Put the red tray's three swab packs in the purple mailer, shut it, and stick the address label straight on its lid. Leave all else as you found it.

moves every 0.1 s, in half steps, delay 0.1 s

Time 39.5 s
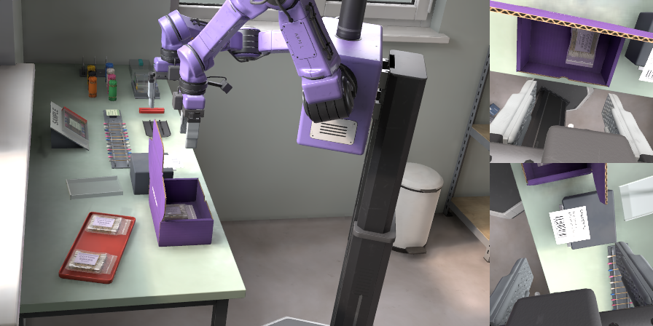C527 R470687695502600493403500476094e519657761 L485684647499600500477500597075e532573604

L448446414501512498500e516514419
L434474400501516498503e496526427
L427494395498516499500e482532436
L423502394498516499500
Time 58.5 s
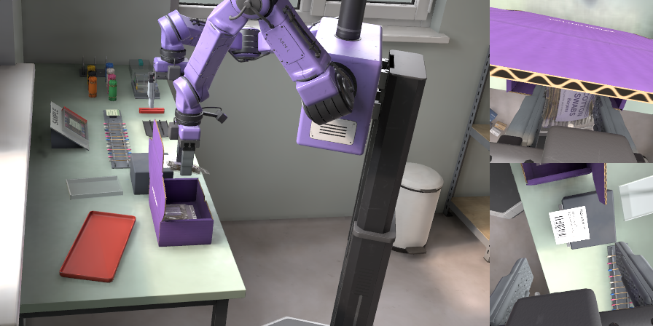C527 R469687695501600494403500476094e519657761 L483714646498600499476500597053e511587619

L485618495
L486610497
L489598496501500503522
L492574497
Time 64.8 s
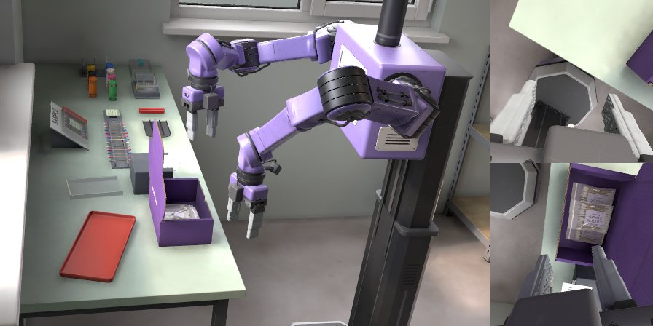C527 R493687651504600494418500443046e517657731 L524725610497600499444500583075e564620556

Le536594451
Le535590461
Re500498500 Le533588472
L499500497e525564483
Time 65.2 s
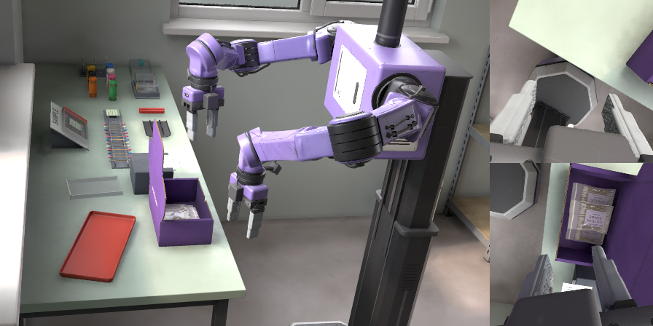C527 R493687651504600494418500443046e517657731 L524725610497600498443500582075e570637548

Le513532492
hold
hold
hold
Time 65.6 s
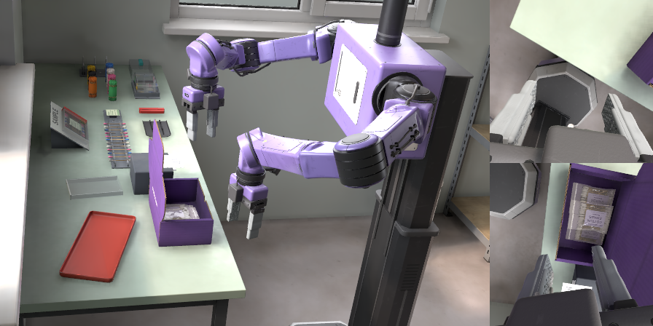C527 R493687651504600494418500443046e517656731 L524725609497600498443500582075e572641547

hold
hold
Re492470510
Re488444517
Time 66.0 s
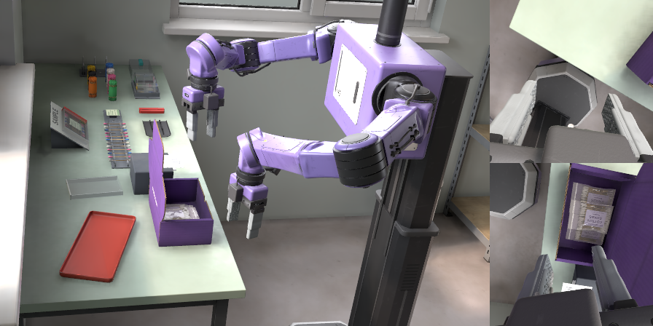C527 R494687651504600494418500443046e516655731 L524725609497600498443500582075e572641547

Re488424523
Re491422518
Re493418514
Re499414508
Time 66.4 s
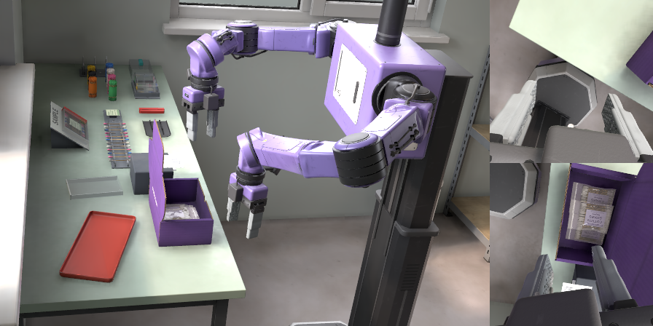C527 R494687651504600494418500443046e514641735 L523725609497600498443500582075e572641547

Re503416503
Re504436499
hold
hold
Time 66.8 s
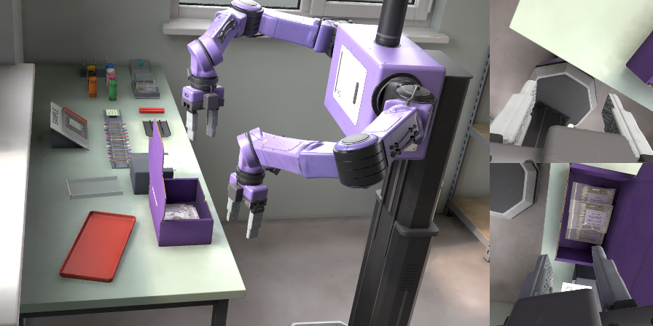C527 R493687651504600494417500444046e515629735 L524725609497600498443500582075e572641547

hold
R488502515498504499500 L496494501500508500497
R476506532496506499496 L489486500501516503500
R457510557494512498500 L479476499501526504495
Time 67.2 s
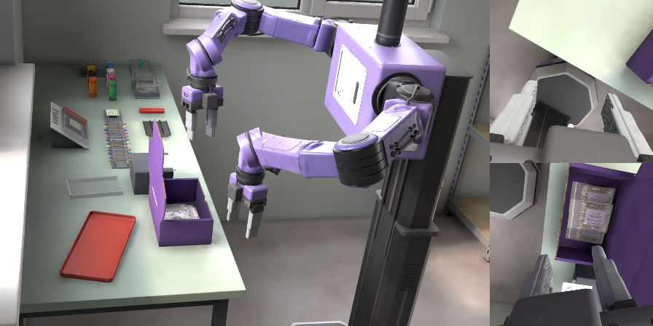C527 R492687653504600493416500445042e515629737 L523724609497600499447499585072e572641547

R442514575492514497500 L471470498502534505492
R431516588493518495500e511522565 L467466497502540505500
R427516591491518495494e513524564 L467466497502542505496
R427516591491518495500e512524555 L467464497502542505500
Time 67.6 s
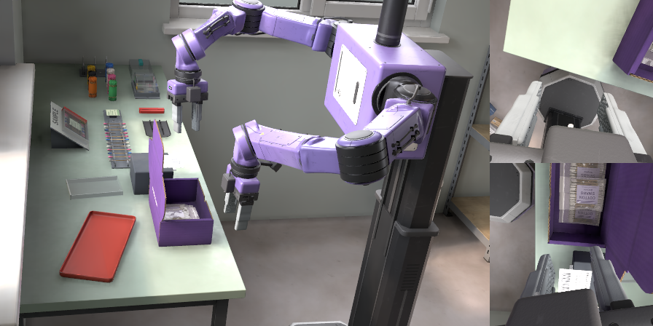C527 R480690669506599487411499454036e517632749 L517718609493600502469496595060e572639546

R427516587491520497494e514522550 L468464495502542505496e501494498
R422524570491524497500 L467464497502542507500e501498498
R417532547489526496496 L468466495502542507496e501502498
R428532517489524496500 L467464497502542507500e500496500
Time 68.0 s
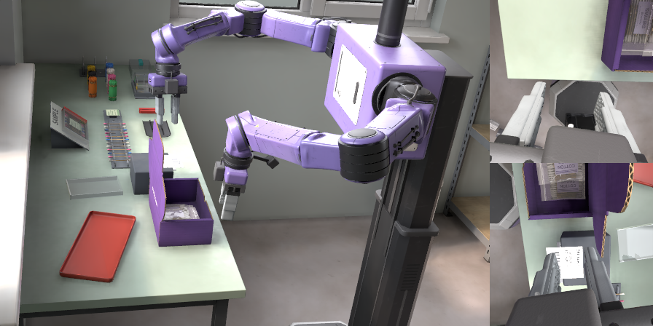C527 R465694682506598480405499468026e519637755 L511711608490599505497495600052e573638546

R448528496491518497500 L466466494502542505496e497496501
R472516488494512498500 L467464497502542505500
R490506492 L467464497502542505496
L469464498502542507500
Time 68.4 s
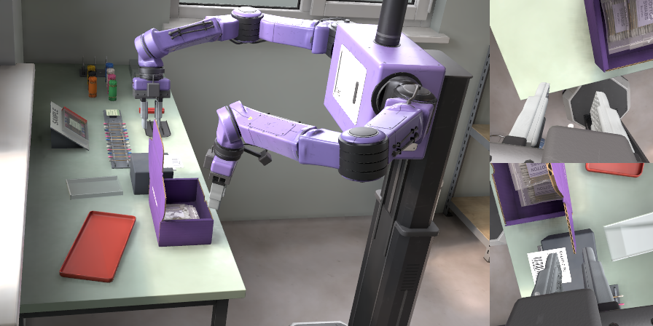C527 R458698682506597475403500476026e517640751 L505705607489599510524493597044e572637547

L469464498502542507496
L467470497502542507500
L465476496502542505497e487504508
L463482495502542505500e487512508
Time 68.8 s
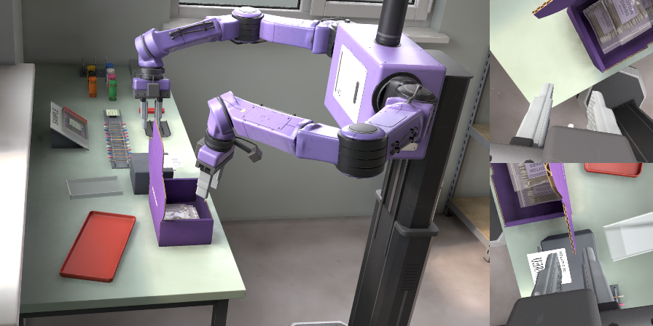C527 R458698682506597475403500476026e517639751 L498699607488598514550494586037e571636548

L464488494501542504497
L462494493502542507500
L462498495502542507500
L460502492502542507500
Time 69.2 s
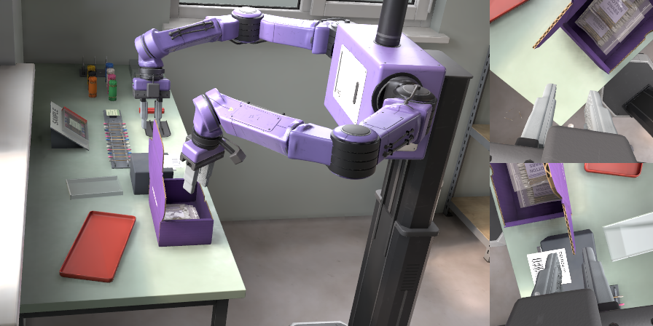C527 R458698682506597475403500476026e517640751 L491697606489598518572495569034e567638550

L460502492502542507495
L460502492502542507500
L460500492502542507500
L462502493502542505500e475520523
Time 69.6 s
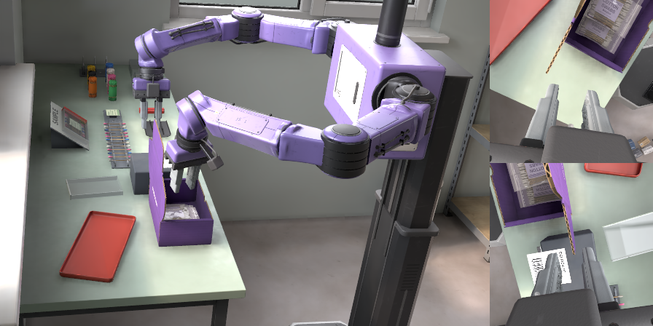C527 R458698682506597475403500476026e517640751 L484698604491597522588497547029e563640553

L464502494502540505497
L470502496502534505500
L478502496501524504500
L488500498
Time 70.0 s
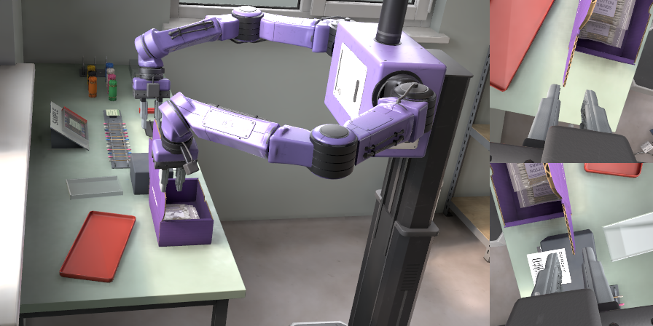C527 R458698682506597475403500476026e517639751 L478698603494596526597499526026e559643557

L496498499499504502500
hold
hold
L500500500
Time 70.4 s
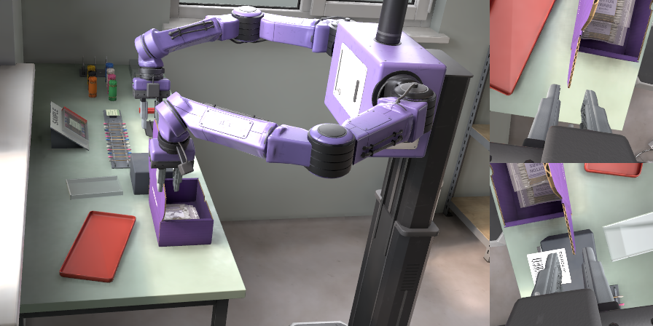C527 R458698682506597475403500476026e517639751 L477698603494596526597500524026e558643557

R500502500 L499502502
R501512496 L499512504
R503522492 L500524506
R503534491 L499536508
R502542488 L497542509
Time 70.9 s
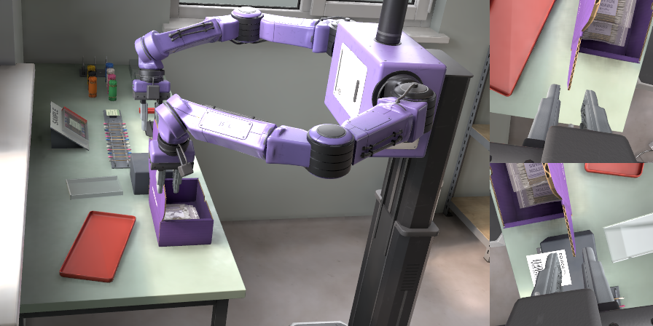C527 R458701681506597475403500476026e517640750 L477701604494597525597500524026e558644558

R502540488 L497540509
R503532491 L499532508
R501518496 L501518504
hold
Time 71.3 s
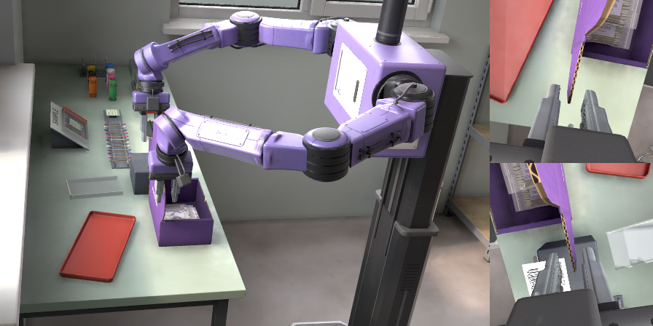C527 R459708679506597475403500476026e517643749 L477708605494597525597500524026e557646559

hold
R500500500500500500495 L500500500500502500495
R500500500
R500500500500500500495 L500500500500500500495
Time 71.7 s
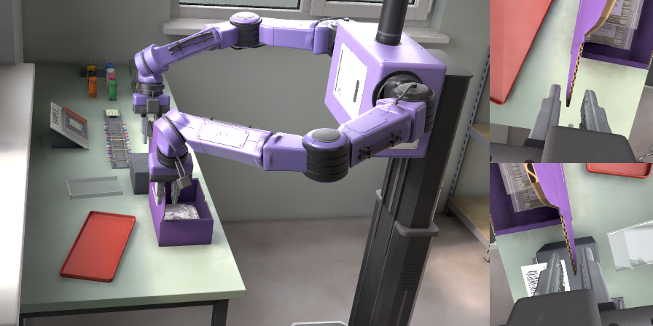C527 R459708679506597475403500476021e517643749 L477708606494597525597500523021e557646559

hold
R502500501500500500495 L500498500500500500495
hold
R500500500500500500497 L500500500500500500497
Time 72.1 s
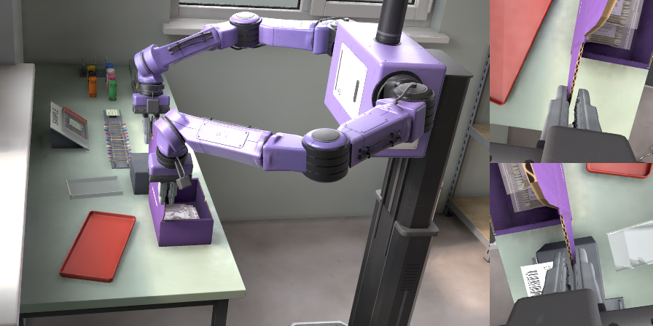C527 R459708679506597475403500476011e517643749 L477708606494597525597500524011e557646559

hold
R500500500500500500497 L500500500500500500497
hold
L502500501500498500500
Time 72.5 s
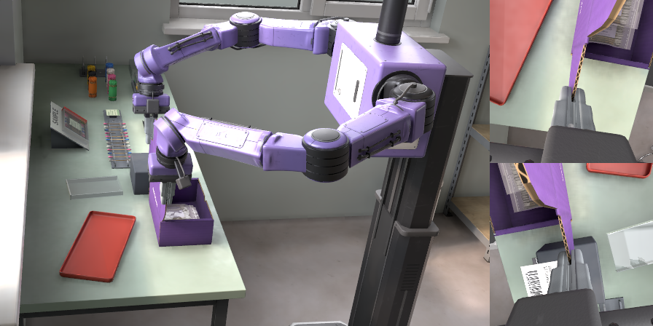C527 R459708679506597475403500476002e517643749 L477708606494597525597500524002e557646559

R504498501500506500500 L504500501500492500500
R508498501500516500500 L508500503500484500500e510502491
R515498501500528500505 L513500505500474500500e514500486
R518500502500536500500 L516500508500464500500e517496483
